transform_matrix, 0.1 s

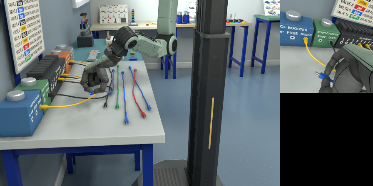R 421 310 940, 11 22 -97, 84 -55 -3, 0, tips 23 42 129, 27 68 132, 8 53 78, -14 51 70. Base. Camera 275 1443 1357, -3 -94 -35, -100 4 -1
matrix: 0.539 0.835 0.109 0.421 0.807 -0.549 0.217 0.310 0.241 -0.029 -0.970 0.940; gripper: 0.000; thumb: 0.023 0.042 0.129; index: 0.027 0.068 0.132; middle: 0.008 0.053 0.078; ring: -0.014 0.051 0.070
base: 0.000 0.000 0.000

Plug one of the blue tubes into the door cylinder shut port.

matrix: 0.662 0.738 0.127 0.438 0.714 -0.673 0.190 0.303 0.226 -0.035 -0.974 0.942; thumb: 0.025 0.058 0.121; index: 0.028 0.052 0.121; ring: -0.014 0.050 0.070
